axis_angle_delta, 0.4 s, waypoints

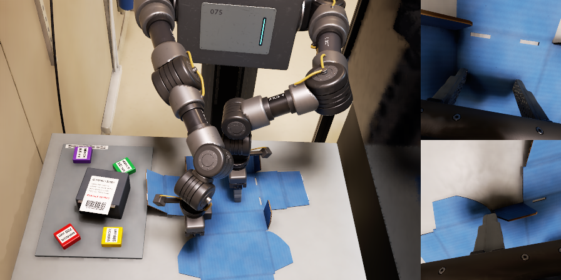R 662 -80 58, -8 -1 -100, -98 -16 9, 0. L 487 38 16, -1 9 -100, 100 9 0, 75. Base. Camera 1313 -53 1191, -65 0 -76, -6 100 5

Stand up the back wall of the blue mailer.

right position: 0.4 0.5 -3.0; rotation: 0.16 -0.97 0.20 2.5; gripper: 0.0
left position: 0.0 0.0 -0.7; rotation: 0.50 0.18 -0.85 0.4; gripper: 7.6
base: 0.0 0.0 0.0
